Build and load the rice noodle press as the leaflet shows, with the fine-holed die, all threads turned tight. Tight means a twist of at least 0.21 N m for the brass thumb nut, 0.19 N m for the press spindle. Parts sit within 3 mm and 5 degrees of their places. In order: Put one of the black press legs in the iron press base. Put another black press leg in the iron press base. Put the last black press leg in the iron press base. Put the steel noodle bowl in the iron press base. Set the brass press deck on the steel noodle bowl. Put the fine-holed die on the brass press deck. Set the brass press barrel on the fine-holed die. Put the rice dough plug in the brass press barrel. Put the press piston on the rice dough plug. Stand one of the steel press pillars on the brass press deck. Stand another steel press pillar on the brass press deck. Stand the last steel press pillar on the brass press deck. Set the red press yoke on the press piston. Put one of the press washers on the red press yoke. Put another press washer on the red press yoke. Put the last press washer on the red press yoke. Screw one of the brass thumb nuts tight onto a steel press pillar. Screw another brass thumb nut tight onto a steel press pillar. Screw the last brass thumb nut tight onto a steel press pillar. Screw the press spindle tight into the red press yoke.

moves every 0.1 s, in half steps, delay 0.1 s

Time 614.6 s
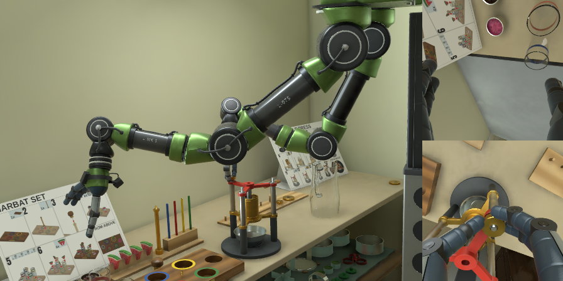C511 R508625705500600501521499598014t500482644i512506645m488519646e591598699 L404618594452587507551535421126t500575645i512426647m488426647e508572595

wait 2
R506496499500516500500
R506496499498532500500
R506496499498546502500m500478491
R506496499498552502500
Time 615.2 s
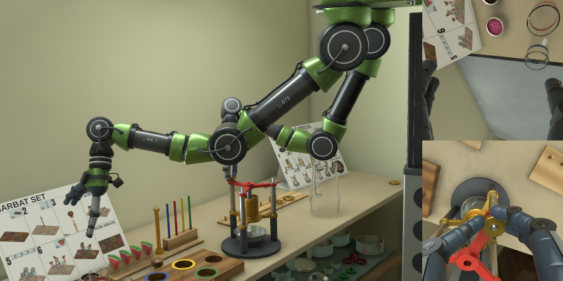C511 R508625706500600501527499596013t500483644i512506645m488520646e592599699 L404618594452587507551535421126t500575645i512426647m488426647e508572595

R506496499500552502500
R506496499500552500500
R506496497500552500500
R506496497498554500500t500523489i500484492m500477490
